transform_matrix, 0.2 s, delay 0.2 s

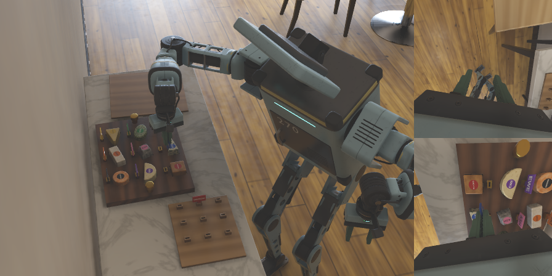R 418 -346 124, 0 0 -100, 95 -31 0, 3. L 328 392 182, 0 0 -100, 59 -80 0, 48. Base. Camera 1306 750 1441, -52 -52 -68, -72 70 1
right matrix: 0.314 0.949 0.003 0.418 0.949 -0.314 -0.001 -0.346 0.000 0.003 -1.000 0.124; gripper: 0.003
left matrix: 0.805 0.593 0.000 0.328 0.593 -0.805 0.001 0.392 0.001 -0.001 -1.000 0.182; gripper: 0.048
base: 0.000 0.000 0.000

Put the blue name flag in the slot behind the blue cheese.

right matrix: 0.498 0.867 0.004 0.407 0.867 -0.498 -0.008 -0.405 -0.005 0.008 -1.000 0.104; gripper: 0.000
left matrix: 0.805 0.593 0.000 0.328 0.593 -0.805 0.002 0.392 0.001 -0.002 -1.000 0.182
